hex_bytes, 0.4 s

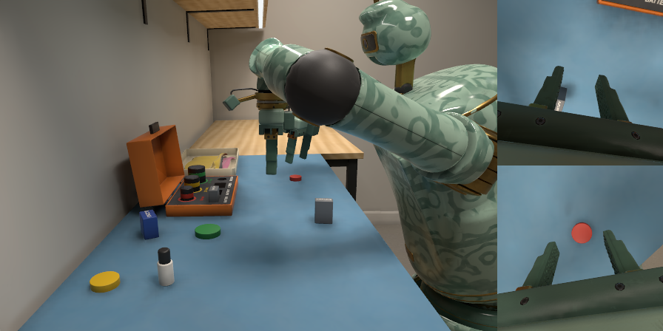R 130 237 1036, -16 98 14, 67 1 75, 60. L 43 191 754, -2 100 -1, 10 1 100, 43. Base. Camera 1087, -1 24 97, 100 3 0

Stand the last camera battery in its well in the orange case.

8008008008008008007493F272384980E80C8859AD800800800
